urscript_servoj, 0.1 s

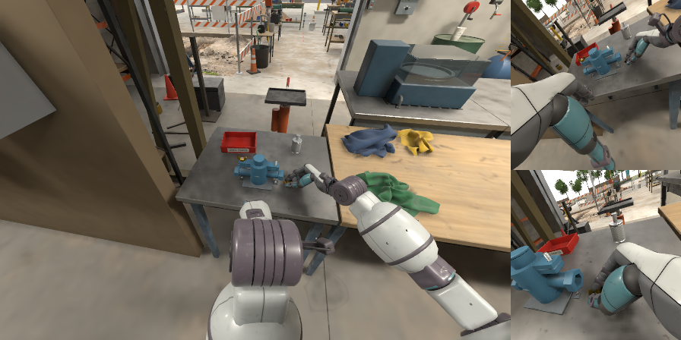R joints 23 41 -8 111 46 -40 57, 688 -270 19, 29 71 -64, 93 -37 1, 0, tips 22 43 153, 24 71 155, 9 54 85. L joints 23 -15 -45 144 -40 -115 12, 411 -69 155, 0 0 -100, -100 0 0, 119, tips 21 13 152, 30 -130 154, 6 -130 154. Torso joints 462. Base. Head -12 45. Camera 205 -17 623, 69 -15 -71, -21 -98 0
servoj([0.4009, 0.7180, -0.1333, 1.9436, 0.8022, -0.7010, 0.9969]) # right
rq_move(255) # right
set_thumb([0.022, 0.043, 0.153]) # right
set_index([0.024, 0.071, 0.155]) # right
set_middle([0.009, 0.054, 0.085]) # right
servoj([0.3942, -0.2664, -0.7784, 2.5078, -0.7066, -2.0021, 0.2100]) # left
rq_move(0) # left
set_thumb([0.021, 0.013, 0.152]) # left
set_index([0.030, -0.130, 0.154]) # left
set_middle([0.006, -0.130, 0.154]) # left
set_torso([0.462])
set_base([0.000, 0.000, 0.0000])
set_head([-0.2101, 0.7905])

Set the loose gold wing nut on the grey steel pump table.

servoj([0.3413, 0.6003, -0.0449, 2.0060, 0.5690, -0.7776, 1.1450]) # right
set_thumb([0.021, 0.044, 0.153]) # right
set_index([0.024, 0.070, 0.154]) # right
set_middle([0.009, 0.054, 0.087]) # right
set_head([-0.2116, 0.7905])
